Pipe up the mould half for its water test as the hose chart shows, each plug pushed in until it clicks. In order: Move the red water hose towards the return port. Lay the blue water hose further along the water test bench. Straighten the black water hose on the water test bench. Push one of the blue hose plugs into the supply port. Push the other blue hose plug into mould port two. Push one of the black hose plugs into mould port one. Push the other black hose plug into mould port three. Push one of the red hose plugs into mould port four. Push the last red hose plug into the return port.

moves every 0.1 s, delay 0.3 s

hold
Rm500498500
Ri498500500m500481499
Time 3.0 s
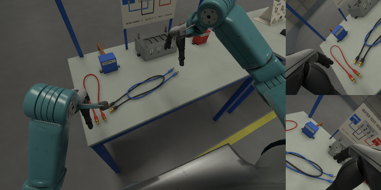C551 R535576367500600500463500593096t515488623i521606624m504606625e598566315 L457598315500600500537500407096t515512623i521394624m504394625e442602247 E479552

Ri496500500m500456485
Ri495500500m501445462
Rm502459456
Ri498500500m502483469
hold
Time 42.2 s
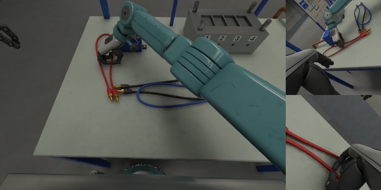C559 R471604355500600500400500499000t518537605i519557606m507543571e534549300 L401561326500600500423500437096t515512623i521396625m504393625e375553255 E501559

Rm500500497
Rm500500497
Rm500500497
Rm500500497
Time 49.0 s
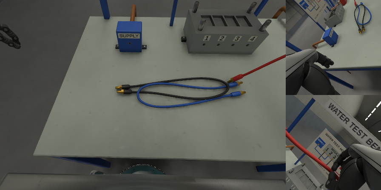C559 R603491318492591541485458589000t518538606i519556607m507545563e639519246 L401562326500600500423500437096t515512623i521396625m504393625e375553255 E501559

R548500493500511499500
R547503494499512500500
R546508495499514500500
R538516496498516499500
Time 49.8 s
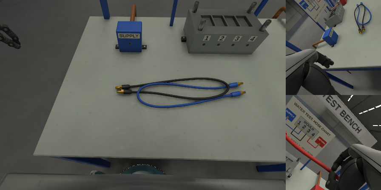C559 R643497313508592540518460590000t518538606i519556607m507545563e641526237 L401562326500600500423500437096t515512623i521396625m504393625e375553255 E501559

R503534503497518501500e501508493
R502535503496518502500e501507496
R503535503496518503500e501504498
R505537503497518503500e501504496
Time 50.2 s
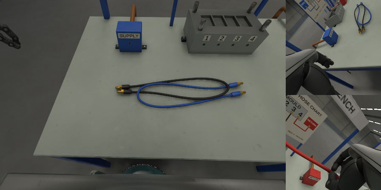C559 R649511313516593532543464583000t518538606i519556607m507545563e641530231 L401562326500600500423500437096t515512623i521396625m504393625e375553255 E501559

R507540502497518503500
R512543501496517504500
R517545499496514504500
R522543497496510504500
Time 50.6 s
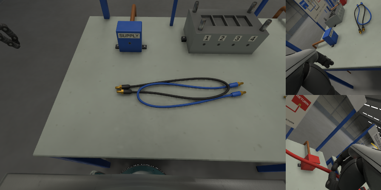C559 R651527314520595522565470569000t518538606i519556607m507545563e641532229 L401561326500600500423500437096t515512623i521396625m504393625e375553255 E501559

R526541495496506505500
R529540494497503505500i500495498
R531539493497501505500e499506487
R532537493497500505500e499507490
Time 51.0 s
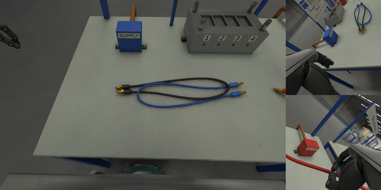C559 R659546313518598512579478557000t517538606i519556607m507545563e641533225 L401561326500600500423500437096t515512623i521396625m504393625e375553255 E501559

R532537493497500505500
R531538492497500504500
R531538493497500504500
R532537495498500504500
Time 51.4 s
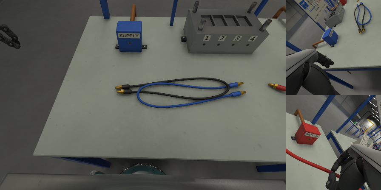C559 R672563310510599507581488557000t517538606i519556607m507545563e640535221 L401561326500600500423500437096t515512623i521396625m504393625e375553255 E501559

R532537497498500504500
R533537501498500503500
R532537507498500502500t501507497
R532536514499500501500
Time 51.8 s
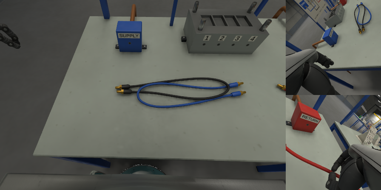C559 R686580307503600503582496557000t517538607i519556607m507545563e640535223 L401561326500600500423500437096t515512623i521396625m504393625e375553255 E501559

R530533518
R525526516
R518518513i501494497
R509509508
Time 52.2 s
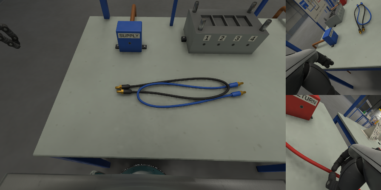C559 R700596311499600500582501557000t517538607i519556608m507545563e641535239 L401561326500600500423500437096t515512623i521396625m504393625e375553255 E501559

hold
hold
hold
hold
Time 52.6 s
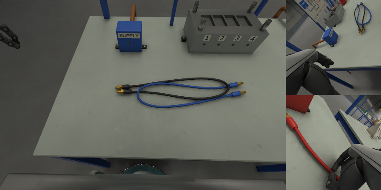C559 R706602315500600500582500557000t517538607i519556608m507545563e639536248 L401561325500600500423500437096t515512623i521396625m504393625e375553254 E501559

R500500502t501505497i501496498m500500501
R500499503t501502498i500498499m500499505
R500494502t501493501i499506500m500498508
R501486501t500487500i498513500m500500506
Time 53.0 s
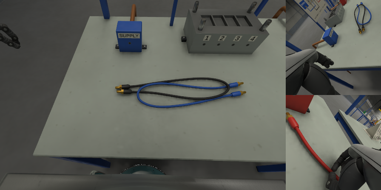C559 R706602315500600500582500557000t517538607i519556608m507545563e639536249 L401561326500600500423500437096t515512623i521396625m504393625e375553255 E501559

R501478500t499483500i498519500m500500504
R500474500t499488500i498513500m499500505
R499473500t499493500
R500474500t500497499
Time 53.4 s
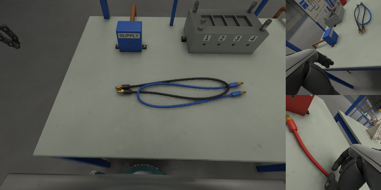C559 R706598316500600500582500557010t517529607i517565608m507544570e639535248 L401561326500600500423500437096t515512623i521396625m504393625e375553255 E501559

R500478500t500499499
R500484500i500499500
R500492500
hold
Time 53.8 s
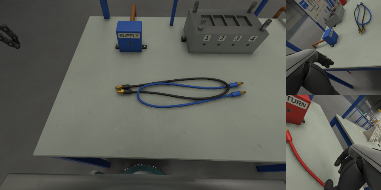C559 R706587316500600500582500557024t517520607i516575608m506543575e640533246 L401561326500600500423500437096t515512623i521396625m504393625e375553255 E501559

hold
hold
hold
hold
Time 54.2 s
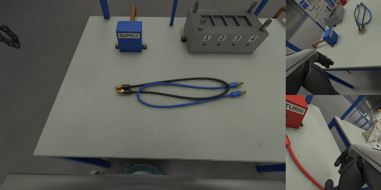C559 R706584316500600500582500557024t517520606i516574608m506543575e640532246 L401561326500600500423500437096t515512623i521396625m504393625e375553255 E501559

hold
hold
hold
hold
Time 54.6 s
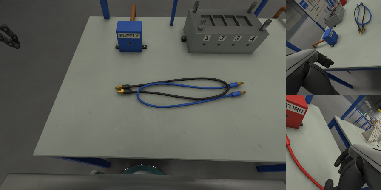C559 R706584316500600500582500557023t517520606i516574608m506543575e640532246 L401561326500600500423500437096t515512623i521396625m504393625e375553255 E501559

hold
hold
hold
hold
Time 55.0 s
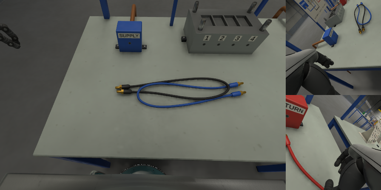C559 R706584316500600500582500557023t517520606i516574608m506543575e640532246 L401561326500600500423500437096t515512623i521396625m504393625e375553255 E501559

hold
hold
hold
hold
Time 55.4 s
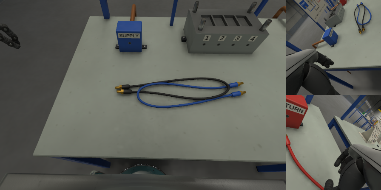C559 R706584316500600500582500557023t517520606i516574608m506543575e640532246 L401561326500600500423500437096t515512623i521396625m504393625e375553255 E501559

hold
hold
hold
hold
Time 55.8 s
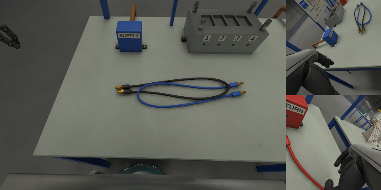C559 R706584316500600500582500557023t517520606i516574608m506543575e640532246 L401561326500600500423500437096t515512623i521396625m504393625e375553255 E501559

hold
hold
hold
hold
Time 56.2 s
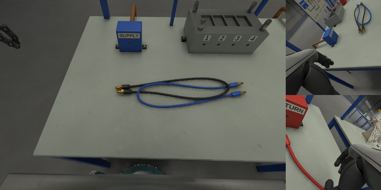C559 R706584316500600500582500557023t517520606i516574608m506543575e640532246 L401561326500600500423500437096t515512623i521396625m504393625e375553255 E501559

hold
hold
hold
hold
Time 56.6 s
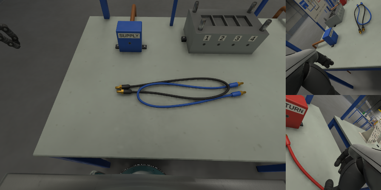C559 R706584316500600500582500557023t517520606i516574608m506543575e640532246 L401561326500600500423500437096t515512623i521396625m504393625e375553255 E501559

hold
hold
hold
hold
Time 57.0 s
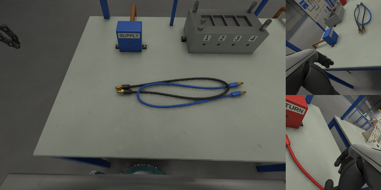C559 R706584316500600500582500557023t517520606i516574608m506543575e640532246 L401561326500600500423500437096t515512623i521396625m504393625e375553255 E501559

hold
hold
hold
hold
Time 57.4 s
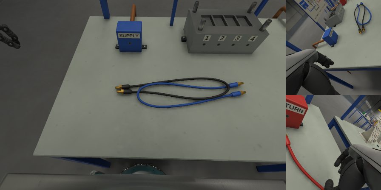C559 R706584316500600500582500557023t517520606i516574608m506543575e640532246 L401561326500600500423500437096t515512623i521396625m504393625e375553255 E501559

hold
hold
hold
hold
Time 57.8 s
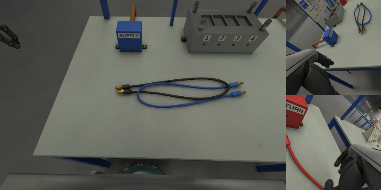C559 R706584316500600500582500557023t517520606i516574608m506543575e640532246 L401561326500600500423500437096t515512623i521396625m504393625e375553255 E501559

hold
hold
hold
hold
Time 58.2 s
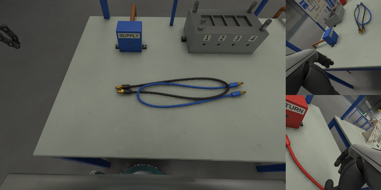C559 R706584316500600500582500557023t517520606i516574608m506543575e640532246 L401561326500600500423500437096t515512623i521396625m504393625e375553255 E501559

hold
hold
hold
hold
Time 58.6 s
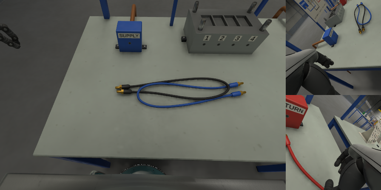C559 R706584316500600500582500557023t517520606i516574608m506543575e640532246 L401561326500600500423500437096t515512623i521396625m504393625e375553255 E501559

hold
hold
hold
hold
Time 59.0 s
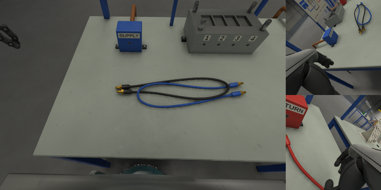C559 R706584316500600500582500557023t517520606i516574608m506543575e640532246 L401561326500600500423500437096t515512623i521396625m504393625e375553255 E501559

hold
hold
hold
hold
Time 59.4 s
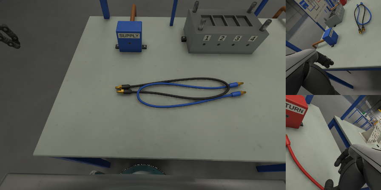C559 R706584316500600500582500557023t517520606i516574608m506543575e640532246 L401561326500600500423500437096t515512623i521396625m504393625e375553255 E501559

hold
hold
hold
hold
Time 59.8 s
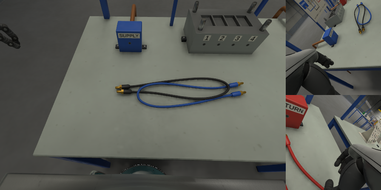C559 R706584316500600500582500557023t517520606i516574608m506543575e640532246 L401561326500600500423500437096t515512623i521396625m504393625e375553255 E501559

hold
hold
hold
hold
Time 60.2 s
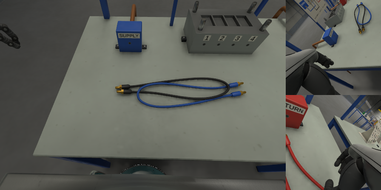C559 R706584316500600500582500557023t517520606i516574608m506543575e640532246 L401561326500600500423500437096t515512623i521396625m504393625e375553255 E501559

hold
hold
hold
hold
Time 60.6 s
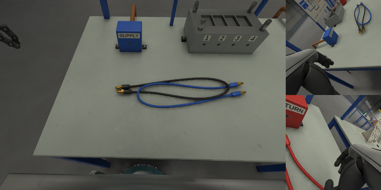C559 R706584316500600500582500557023t517520606i516574608m506543575e640532246 L401561326500600500423500437096t515512623i521396625m504393625e375553255 E501559

hold
hold
hold
hold
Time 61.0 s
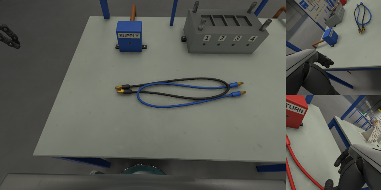C559 R706584316500600500582500557023t517520606i516574608m506543575e640532246 L401561326500600500423500437096t515512623i521396625m504393625e375553255 E501559

hold
hold
hold
hold
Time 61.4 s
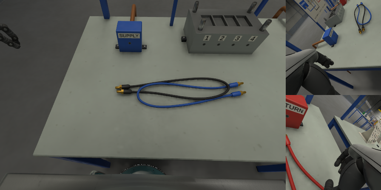C559 R706584316500600500582500557023t517520606i516574608m506543575e640532246 L401561326500600500423500437096t515512623i521396625m504393625e375553255 E501559

hold
hold
hold
hold
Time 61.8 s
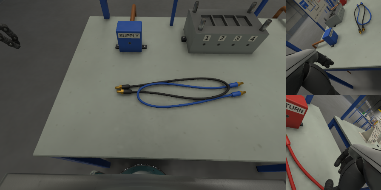C559 R706584316500600500582500557023t517520606i516574608m506543575e640532246 L401561326500600500423500437096t515512623i521396625m504393625e375553255 E501559

hold
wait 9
R487500502500498500500t501504500i501495500
R473500503499497500500t501509500
R461500503499496501500i501495500
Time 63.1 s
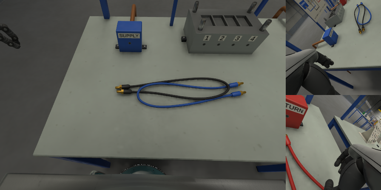C559 R706584316500600500582500557023t517520606i516574608m506543575e640532246 L401561326500600500423500437096t515512623i521396625m504393625e375553255 E501559

R453501504500496501500t500502500i500495500
R449502505500495500500t500499500i500496500
R448501505500495500500t500499500e500506483 Le500500499
R448501505500495501500t500502500
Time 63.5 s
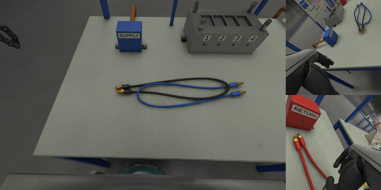C559 R691584317500600500579500562013t517528606i517568608m506543575e641533236 L401561326500600500423500437096t515512623i521396625m504393625e375553255 E501559

R449501505500495501500t500501499i501497499m500501499
R449502505499495501500t500501500i500499500m500501500
R449501505500495501500i500498499
R449501505500495501500t500501500i500501500
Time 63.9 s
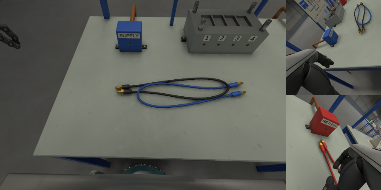C559 R668584319501600500574499567011t517528606i518565608m506543574e641535230 L401562326500600500423500437096t515512623i521396625m504393625e375553255 E501559

R449501505500495501500t500501500
R448501506499495501500
R449502505499495501500
R449501505500495501500
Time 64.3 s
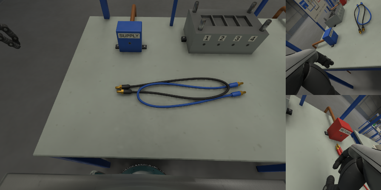C559 R646585322501600500569499572011t517529606i518565608m506544574e641535231 L401561326500600500423500437096t515512623i521396625m504393625e375553255 E501559

R449501505500495501500
R449501505500495500500
R449501505500495500500
R450501505499495500500e495492534
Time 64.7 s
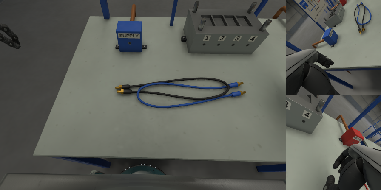C559 R624585324500600500563500577011t517529606i518565608m506544574e641533238 L401561326500600500423500437096t515512623i521396625m504393625e375553255 E501559

R450501505499495500500e493490536
R450500505500495501500
R451501505500496501500
R459501504500496500500
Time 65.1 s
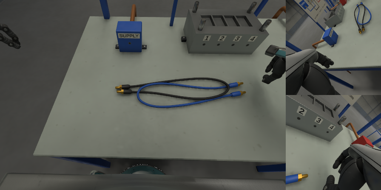C559 R602586326501600500557500582011t517529606i518565608m506544574e638530253 L401562326500600500423500437096t515512623i521396625m504393625e375553255 E501559

R471501503500497500500
R485501501
hold
hold
